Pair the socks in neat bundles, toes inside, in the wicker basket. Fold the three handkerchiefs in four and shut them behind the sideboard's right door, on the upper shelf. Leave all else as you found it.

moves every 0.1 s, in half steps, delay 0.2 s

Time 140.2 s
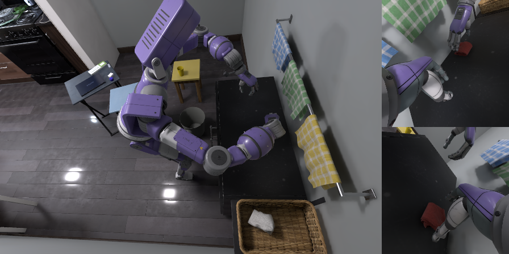C558 R577722372530595503507495600096t515490624i521602625m504604626r487604621e502663310 L553707428500600500414500551032t515477624i521430625m504430625r487429622e492660505

R512536502
R511536500
R511536500
R509532499
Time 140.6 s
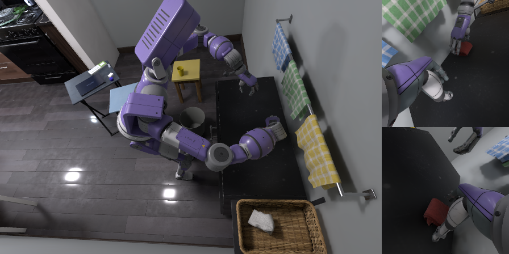C558 R580731373530595503506495600096t515490624i521602625m504604626r487604621e504668315 L553707428500600500414500551032t515477624i521430625m504430625r487429622e492660505

R504522500
R503512499
hold
hold
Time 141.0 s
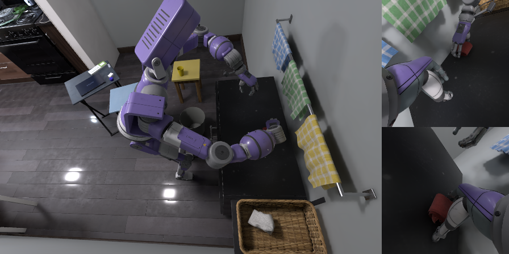C558 R581734373530595503506496600096t515489623i521602625m504604626r487604621e504671318 L553707428500600500414500551032t515477624i521430625m504430625r487429622e492660505

Rt500506501i500499500m500498500r500496500
R501502498503498499500t500511501i500494500m500492500r500491500
Rt500515501i500492500m500489500r500487500
Rt500515501i500493499m500489500r500487500
Rt501514501i500492499m500489500r500487500
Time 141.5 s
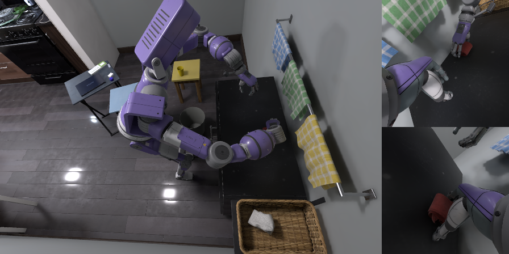C558 R581734372531595503505495600086t514495624i521595626m504597626r487595621e504671318 L553707428500600500414500551032t515477624i521430625m504430625r487429622e492660505

Rt502514501i500490500m500488500r500487500
Rt502514501i500489500m500488500r500488500
Rt503512500i500489500m500488500r500495500
R499506502504500501500t503510500i500489500m500495500r500495500
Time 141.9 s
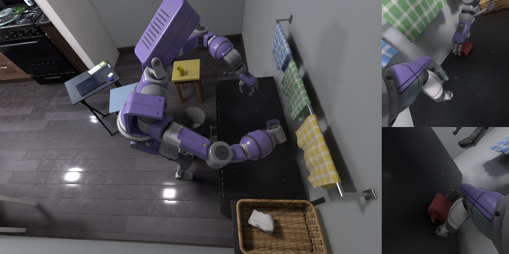C558 R581734372531595503505495600064t512505624i521585626m504584626r487580621e504671318 L553707428500600500414500551032t515477624i521430625m504430625r487429622e492660505

Rt503510500i500495500m500494500
R499506504504498501500t503511500i500496500r500497500
Rt503504500i500497499m500498499r500494500
R497506501t503508499i500493499m500496499r500493500
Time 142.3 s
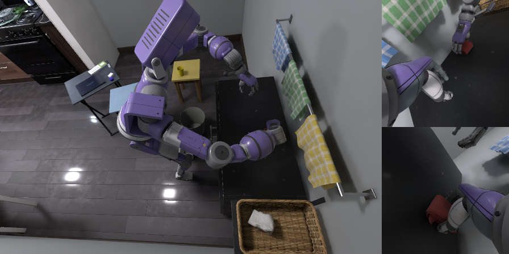C558 R582734372530595504505494600045t512513624i521574626m504573626r487574621e504671318 L553707428500600500414500551032t515477624i521430625m504430625r487429622e492660505

Rt503512499i500491499m500495499r500493500
Rt503512499
R497506501504500500500t503511499i500494499m500495500r500496500
Rt502506500m500496500r500495500
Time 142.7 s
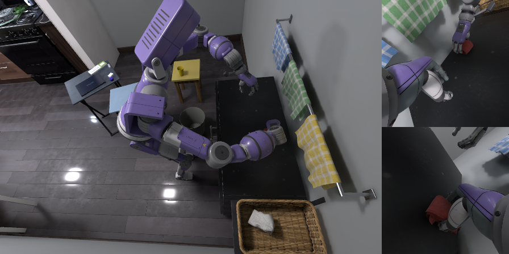C558 R582734372530595504504494600032t513520624i521566625m504569625r487566621e504671318 L553707428500600500414500551032t515477624i521430625m504430625r487429622e492660505

Rt502502500i500498500r500495500
Rm500498500r500496500
Rt502500500m500498500r500497500
R499506502502498501500
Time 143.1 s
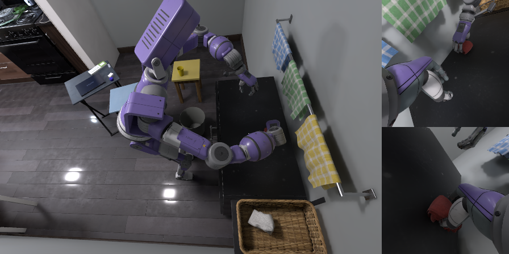C558 R581734372531595506505493600024t513524624i521562624m504565625r487561622e503672317 L553707428500600500414500551032t515477624i521430625m504430625r487429622e492660505

Rr500498500
Rt502500501i500500501
hold
Ri500499500
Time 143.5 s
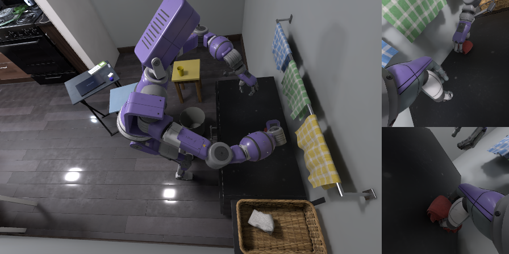C558 R582734372531595506504492600024t513524624i521562625m504563625r487558622e504672318 L553707428500600500414500551032t515477624i521430625m504430625r487429622e492660505

Ri500498500m500498501r500498500
R497506501t502501500
R497502501
R496498500t502502500i500498500m500498500r500498500
R493490502e498488489
R492482499i500498500
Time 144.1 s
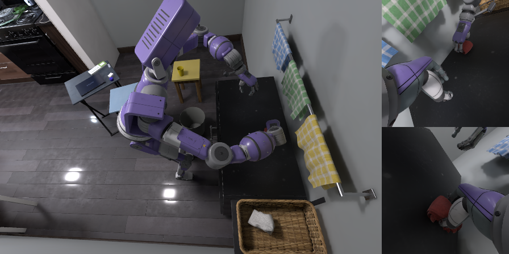C558 R581734372531595506504492600022t514524624i521561626m504561626r487556622e503672317 L553707428500600500414500551032t515477624i521430625m504430625r487429622e492660505

R492480499t500502500i500498500m500499500r500498500
R494480500
R494480500t500502500i500498500m500498500
R493482502t500502500r500498500
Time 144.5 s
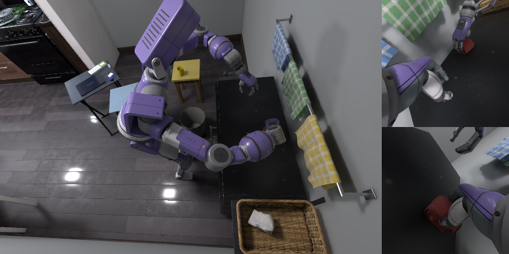C558 R579730372531595507504492600019t515525624i521559626m504560626r487554622e503669314 L553707428500600500414500551032t515477624i521430625m504430625r487429622e492660505

R493484502t500503500i500498500
R496488499m500498500
R498494499i500497500r500498500
Rt500502499i500497499
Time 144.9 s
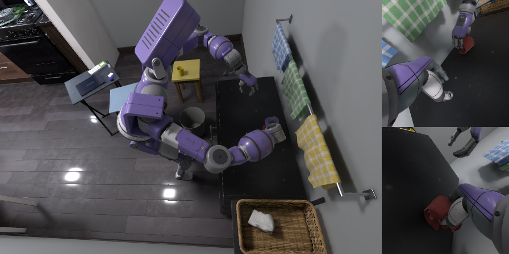C558 R578726372531595507504492600015t515527625i521558626m504558626r487552622e502667312 L553707428500600500414500551032t515477624i521430625m504430625r487429622e492660505

Rt500503499m500498499r500498500
Rt500503500
Ri500499500
Rm500499500
hold
Ri500498499m500499500r500499499
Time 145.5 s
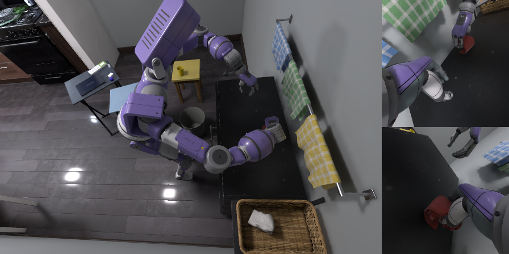C558 R578726372530595507504492600011t515529625i521555625m504555625r487549621e502667312 L553707428500600500414500551032t515477624i521430625m504430625r487429622e492660505

Rt500502500
Ri500498500m500499500
hold
Rt500503499i500498500m500498500r500499500
Rr500498500
Ri500497500
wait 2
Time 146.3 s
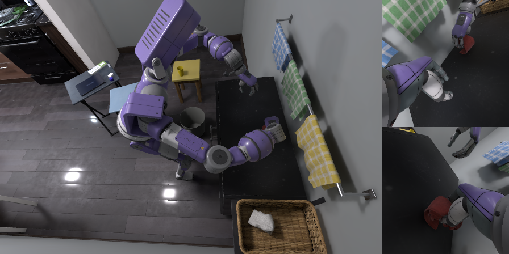C558 R578726372530595507504492600009t515530624i521554626m504554625r487548621e502667312 L553707428500600500414500551032t515477624i521430625m504430625r487429622e492660505

Rt500503500i500498499m500499500
hold
Ri500498499
Rt500504499m500498499
R498498499
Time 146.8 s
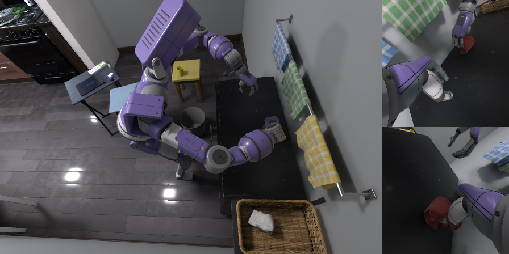C558 R578726372530595507504492600008t515530625i522553626m504553626r487548621e502667312 L553707428500600500414500551032t515477624i521430625m504430625r487429622e492660505

R490486498500502500500
R480470496500504500500
R468454494500506500500
R459444489502508501500e474462451
R460444480502510501500
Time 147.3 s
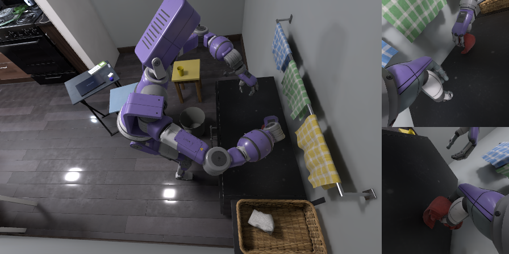C558 R575722372531595506506492600007t515531625i522553626m504553625r487548621e499664306 L553707428500600500414500551032t515477624i521430625m504430625r487429622e492660505

R463446473499510502500
R472452468499512502500
R475456460497514501500
R474462456497514501500
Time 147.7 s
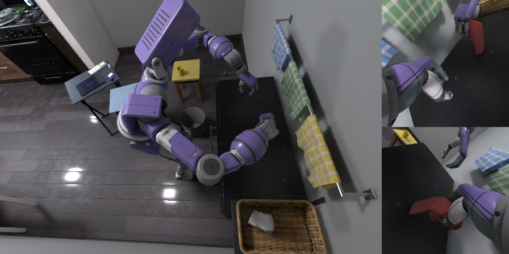C558 R566708366531595503515492599007t515531624i522553626m504553625r487548621e492656296 L553707428500600500414500551032t515477624i521430625m504430625r487429622e492660505

R474462451498514499500
R472464446498514499500
R469466441497514501500e448474463
R466472438497514501500
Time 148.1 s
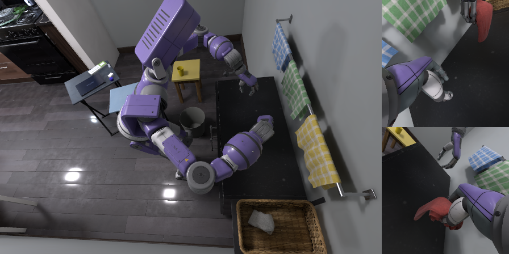C558 R562701356532595499524493597007t514531624i522553626m504553625r487548621e483651288 L553707428500600500414500551032t515477624i521430625m504430625r487429622e492660505

R465474435497514501500m500499500
R470480445497510501500
R477486455497508501500
R488494476
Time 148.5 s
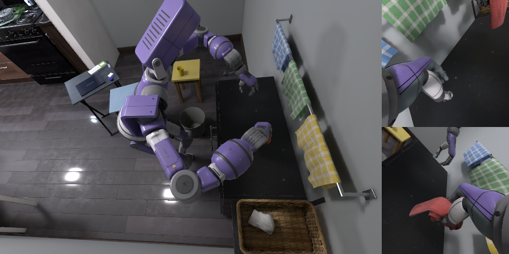C558 R554695342531595494534495594007t514531624i522553626m504553626r487547621e472648280 L553707428500600500414500551032t515477624i521430625m504430625r487429622e492660505

hold
R500500500
hold
hold
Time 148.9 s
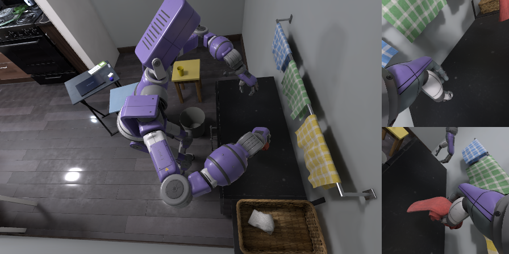C558 R552693338530595492536496593007t514531624i522553626m504553626r487547621e469647279 L553707428500600500414500551032t515477624i521430625m504430625r487429622e492660505

hold
B500498500
B501497500
B502496500
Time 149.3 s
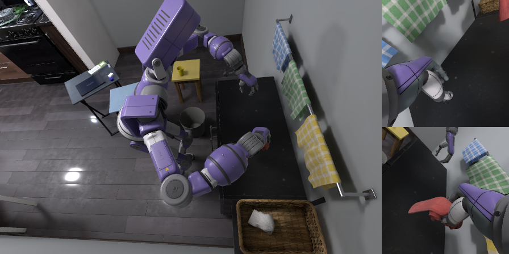C558 R552693338530595492536496593007t514531624i522553626m504553626r487547621e469647279 L553707428500600500414500551032t515477624i521430625m504430625r487429622e492660505

B502494500
B502493500
B502492500
B503492500
